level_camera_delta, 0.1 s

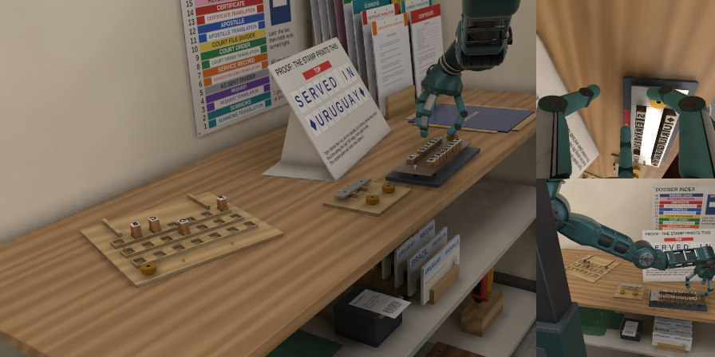R 373 458 1556, -20 98 3, 41 11 -90, 80, tips 0 -50 153, 38 22 152, -44 25 152. Base. Camera 519, -3 34 94, 100 8 0

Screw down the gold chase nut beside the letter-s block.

R509503482499500500507t500500500i510506501m500500500 B500500500
